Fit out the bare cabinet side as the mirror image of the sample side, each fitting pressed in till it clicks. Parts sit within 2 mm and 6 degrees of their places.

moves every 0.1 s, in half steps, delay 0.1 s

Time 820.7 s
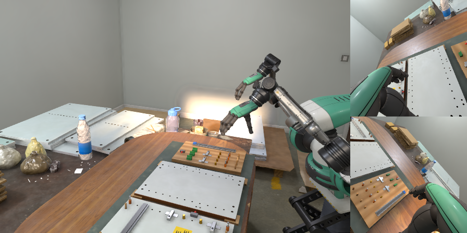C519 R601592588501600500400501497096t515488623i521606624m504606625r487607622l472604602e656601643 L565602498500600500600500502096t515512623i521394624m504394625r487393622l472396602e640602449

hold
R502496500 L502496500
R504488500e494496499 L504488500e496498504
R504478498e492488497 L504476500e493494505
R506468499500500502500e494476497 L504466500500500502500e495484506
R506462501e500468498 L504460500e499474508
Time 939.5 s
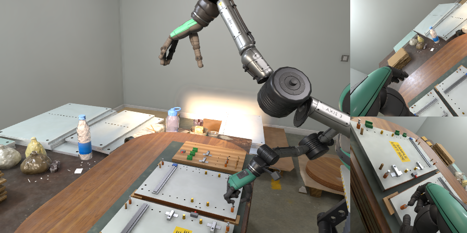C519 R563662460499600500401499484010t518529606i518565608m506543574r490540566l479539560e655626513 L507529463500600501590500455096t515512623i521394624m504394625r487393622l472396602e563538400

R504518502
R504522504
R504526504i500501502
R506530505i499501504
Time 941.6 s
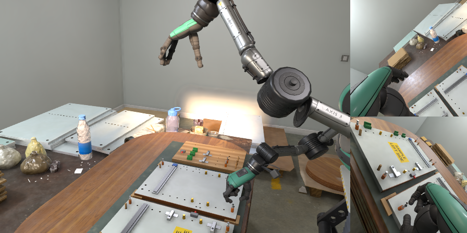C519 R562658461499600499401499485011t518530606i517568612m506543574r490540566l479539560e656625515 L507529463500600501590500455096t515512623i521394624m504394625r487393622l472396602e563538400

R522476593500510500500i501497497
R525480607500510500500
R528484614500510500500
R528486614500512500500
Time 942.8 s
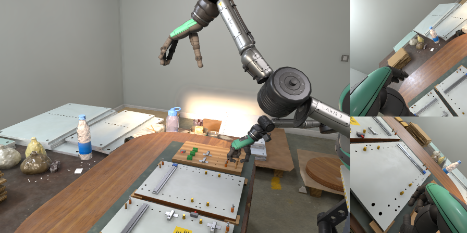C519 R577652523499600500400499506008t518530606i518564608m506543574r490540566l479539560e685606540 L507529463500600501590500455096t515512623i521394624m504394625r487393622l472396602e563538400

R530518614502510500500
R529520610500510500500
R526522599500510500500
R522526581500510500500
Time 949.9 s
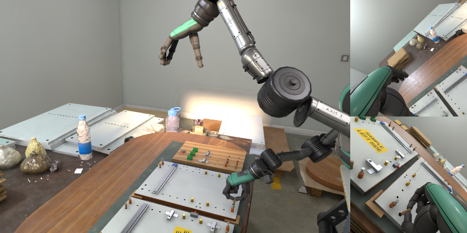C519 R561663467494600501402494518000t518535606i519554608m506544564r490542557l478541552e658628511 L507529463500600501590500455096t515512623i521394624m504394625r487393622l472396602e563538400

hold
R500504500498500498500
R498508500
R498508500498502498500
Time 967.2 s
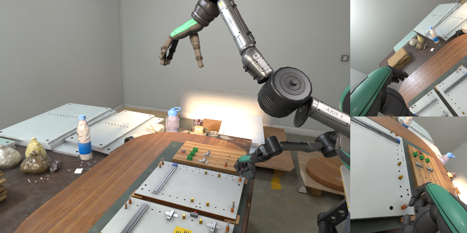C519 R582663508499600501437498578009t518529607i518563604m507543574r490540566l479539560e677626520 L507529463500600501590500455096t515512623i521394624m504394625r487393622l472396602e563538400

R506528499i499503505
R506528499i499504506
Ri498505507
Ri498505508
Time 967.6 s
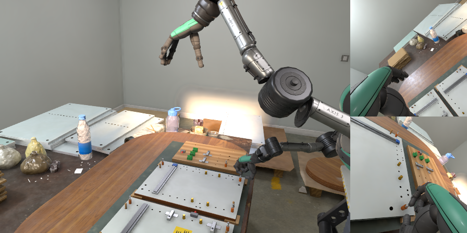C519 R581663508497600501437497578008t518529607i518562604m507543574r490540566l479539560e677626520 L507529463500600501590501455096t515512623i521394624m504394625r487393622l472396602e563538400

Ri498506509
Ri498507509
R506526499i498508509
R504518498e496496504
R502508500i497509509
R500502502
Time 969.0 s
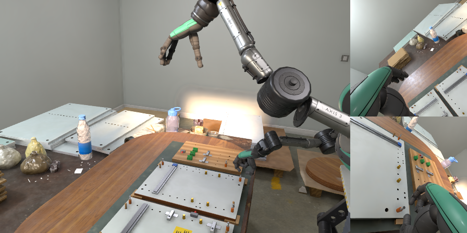C519 R581657512500600500429500570010t518530607i517567611m507543574r490540566l479539560e679621526 L507529463500600501590500455096t515512623i521394624m504394625r487393622l472396602e563538400

R503482563500464500500
R503490567500464500500
R503494567500462500500
R503498565498462500500
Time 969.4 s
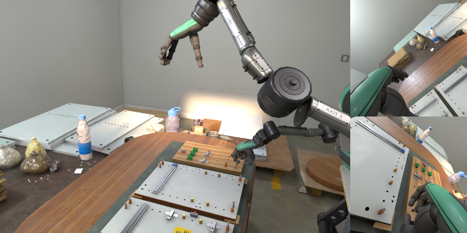C519 R582654525501600500413500550008t518530607i518564608m507543574r490540566l479539560e686611536 L507529463500600501590500455096t515512623i521394624m504394625r487393622l472396602e563538400

R503504565498464502500
R503510565500464502500
R503516565500464500500
R504522561500464500500
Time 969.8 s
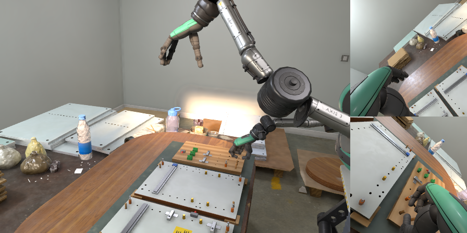C519 R582654536500600500404500529008t518530607i518564608m507543574r490540566l479539560e690604540 L507529463500600501590500455096t515512623i521394624m504394625r487393622l472396602e563538400

R502528555500466502500
R502530536500472502500
R502526518500480500500
R502516504500488500500
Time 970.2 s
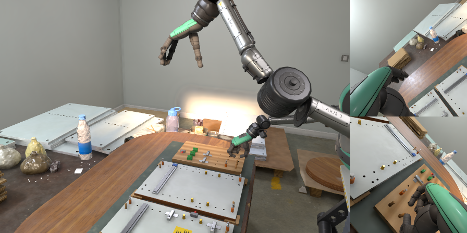C519 R583660547500600500400500504008t518530607i518564608m507543574r490540566l479539560e690600543 L507529463500600501590500455096t515512623i521394624m504394625r487393622l472396602e563538400

hold
hold
hold
R500506502
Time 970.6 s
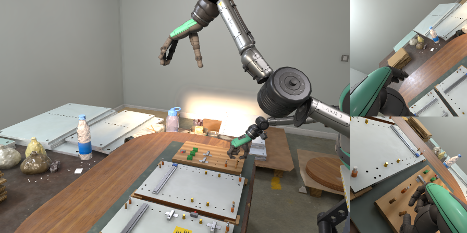C519 R583661548499600500400499501008t518530607i518564608m507543574r490540566l479539560e690601543 L507529463500600501590500456096t515512623i521394624m504394625r487393622l472396602e563538400

R500514502
R500518502
R500520500
R500516498
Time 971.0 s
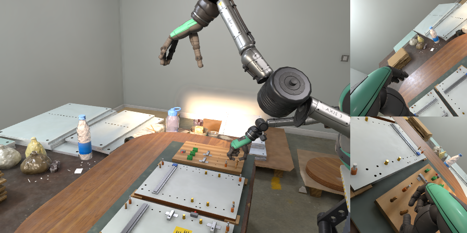C519 R583664548499600500400499501008t518530607i518564608m507543574r490540566l479539560e689601542 L507529463500600501590500455096t515512623i521394624m504394625r487393622l472396602e563538400

R500512498
hold
hold
hold
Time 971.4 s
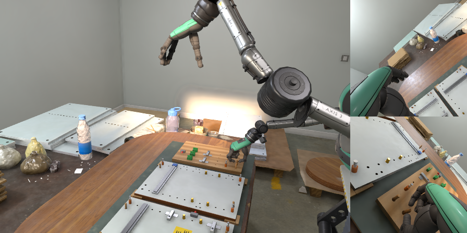C519 R582666548499600500400499501008t518530607i518564608m507543574r490540566l479539560e689603542 L507529463500600501590500455096t515512623i521394624m504394625r487393622l472396602e563538400

Rt500502500i501495500
hold
Rt500503500i501495500
Rt500503500i501495500
Ri500495500
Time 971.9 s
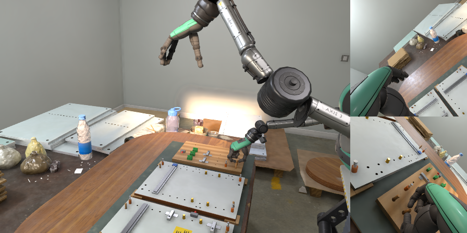C519 R582666548499600500400499501002t518533607i519558608m507543574r490540566l479539560e689603542 L507529463500600501590500455096t515512623i521394624m504394625r487393622l472396602e563538400

Rt500503500i500495500
Rt500503500i500495500
Rt500500499i500498499
Rt500502497i501497497m500500498r500501498l500500498
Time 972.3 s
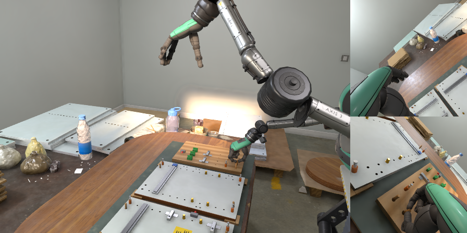C519 R582666548499600500400499501000t517535607i519554609m507543574r490540566l479539560e689603542 L507529463500600501590500455096t515512623i521394624m504394625r487393622l472396602e563538400

Rm500500497r500500497
Rt501505498i501496498m500500497l501500497
Rm500500497r500500497
Rm500500497r500500497l501501498
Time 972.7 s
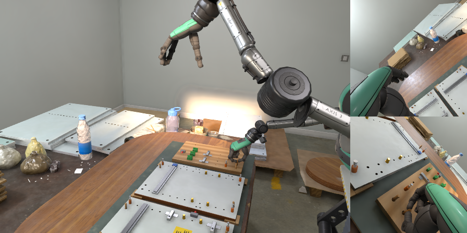C519 R582666548499600500400499501000t518536606i519554608m507543570r490540562l479539557e689603542 L507529463500600501590500455096t515512623i521394624m504394625r487393622l472396602e563538400

Rt500503499m500500497l500500498
Rm500500497r500500497l500500498
hold
R500488500m500500497r499501498l500501498
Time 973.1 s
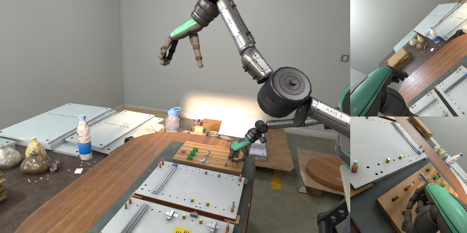C519 R582666548499600500400499501000t517536606i519554608m507544567r491540559l479540554e689603542 L507529463500600501590500455096t515512623i521394624m504394625r487393622l472396602e563538400

R500474500
R500452500
R499436492m500501499r500502499l500501499
R492434463500500502500
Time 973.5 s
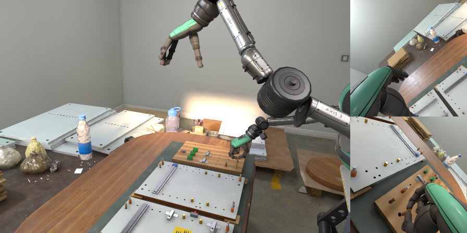C519 R583660548499600500400499501000t517536606i519554608m507544565r490541558l478541553e690601543 L507529463500600501590500455096t515512623i521394624m504394625r487393622l472396602e563538400

R485442430
R482462404500500504500
R481476393
R481494389500502504500
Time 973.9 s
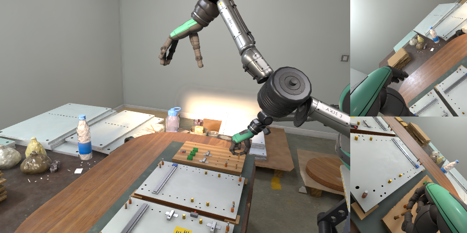C519 R579650530497600500400497501000t517536606i519554608m507544564r490542557l478541552e688601542 L507529463500600501590500455096t515512623i521394624m504394625r487393622l472396602e563538400

R481504391500502504500
R483520394500500504500
R484530402500498504500
R488546426
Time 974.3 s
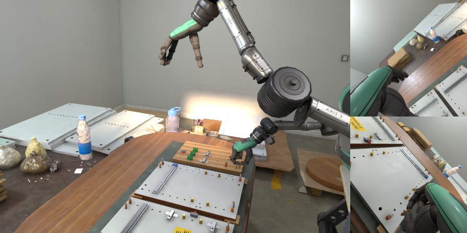C519 R576652512495600500400495502000t517536606i519554608m507544564r490542557l478541552e684609538 L507529463500600501590500455096t515512623i521394624m504394625r487393622l472396602e563538400

R494556457502500502500
R500552484
R500536496
R500516500
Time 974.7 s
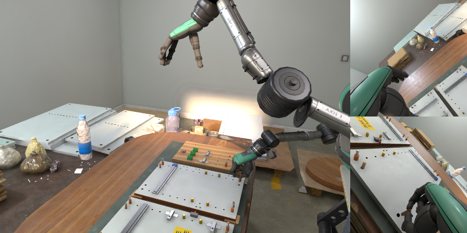C519 R575662504494600501400494502000t517536606i519554608m507544564r490542557l478541552e682616532 L507529463500600501590500455096t515512623i521394624m504394625r487393622l472396602e563538400

hold
hold
hold
R500502498496500502500
R500504496494498501500
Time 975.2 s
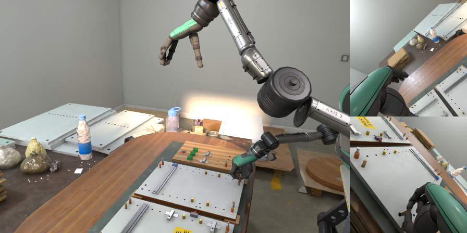C519 R575663504494600501400494502000t517536606i519554608m507544564r490542557l478541552e682616531 L507529463500600501590500455096t515512623i521394624m504394625r487393622l472396602e563538400

R500506498
R500504500
R500504500
R500506498
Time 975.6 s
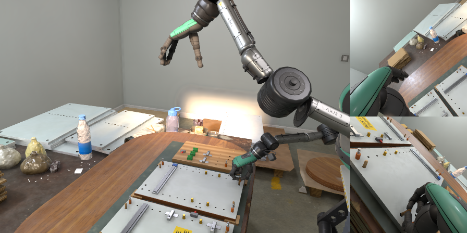C519 R575664504493600498400493501000t517536606i519554608m507544564r490542557l478541552e683616531 L507529463500600501590500455096t515512623i521394624m504394625r487393622l472396602e563538400

hold
hold
hold
Rt501502500i500498499
Rt500501500i500499500
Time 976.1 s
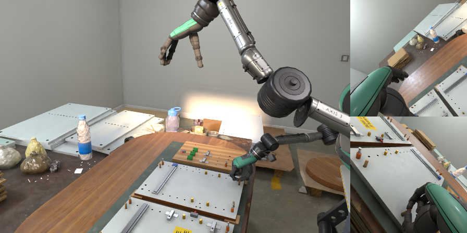C519 R575665503493600498400493501000t517536606i519554608m507544564r490542557l478541552e683617531 L507529463500600501590500455096t515512623i521394624m504394625r487393622l472396602e563538400

Rt500499500i500501500
Rt500498500i500502500
Rt500497500i500503500
Rt500497500
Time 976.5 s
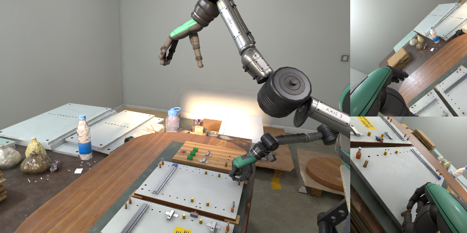C519 R575665503493600498400493501001t517534606i519556608m507544564r490542557l478541552e683617531 L507529463500600501590500455096t515512623i521394624m504394625r487393622l472396602e563538400

Rt500495500i499508499m500499504r500498502l500499502
Rt500498500m500500506r500498504
Ri499505500m500500506r500497504l501498503
Rm500500506r500500506l501498503
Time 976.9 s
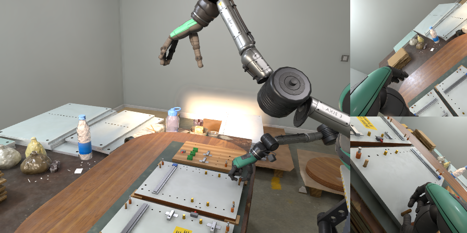C519 R575665503493600498400493501009t517530606i518563607m507544569r490540560l478540554e683617531 L507529463500600501590500455096t515512623i521394624m504394625r487393622l472396602e563538400

R500494500r500500504l501499503
R500486500r500501503l500499502
R500478500m499500501r500500502l500500502
R500474500e499488512
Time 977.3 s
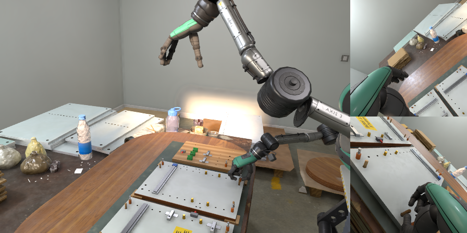C519 R575663503493600498400493501008t517530606i518564608m507544573r490540565l479538557e683616532 L507529463500600501590500455096t515512623i521394624m504394625r487393622l472396602e563538400

R506478501500500498500m500500501
R514488501501500494500l500500501
R522496502503500492500
R522498502503500490500
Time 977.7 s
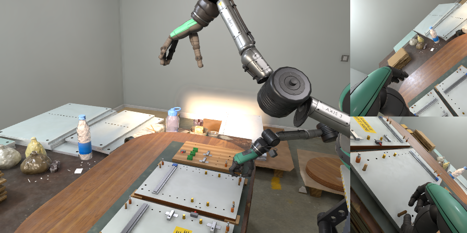C519 R576660503495600498400495501008t517530606i518564608m506544574r490540566l478539559e683614533 L507529463500600501590500455096t515512623i521394624m504394625r487393622l472396602e563538400

R516498502
R508498501500500496500
hold
hold
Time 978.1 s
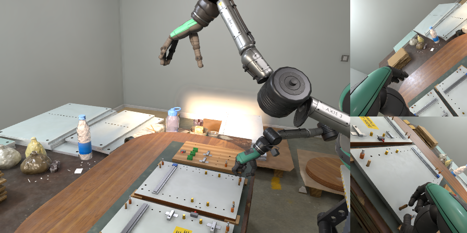C519 R580660504499600500400499501008t517530606i518564608m506544574r490540566l478539559e684613534 L507529463500600501590500455096t515512623i521394624m504394625r487393622l472396602e563538400

hold
R500506500
R500510498
R500510498
R500508498
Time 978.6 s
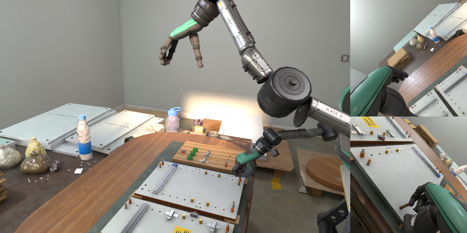C519 R580661504500600500400500501008t517530606i518564608m506544574r490540566l478539559e684614534 L507529463500600501590500455096t515512623i521394624m504394625r487393622l472396602e563538400

R500510500
R502512500
R502518500
R504524502
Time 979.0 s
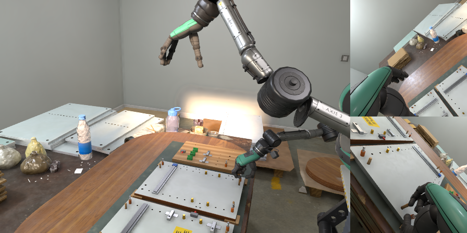C519 R580662504499600500400499501008t517530606i518563607m506544574r490540566l478539559e684614533 L507529463500600501590500455096t515512623i521394624m504394625r487393622l472396602e563538400

R504528502
R504532502
R504534502i498504504
R506538503i498506506
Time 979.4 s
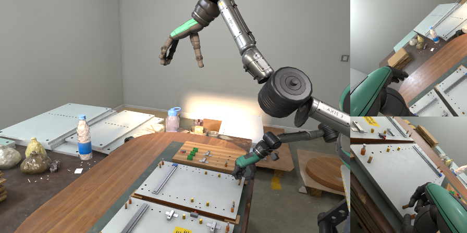C519 R579664504498600499400498501006t517530606i519559603m507544574r490540566l478539559e684615533 L507529463500600501590501455096t515512623i521394624m504394625r487393622l472396602e563538399

Ri497508509
Ri497510511
R508532505i496512512
Ri496514513
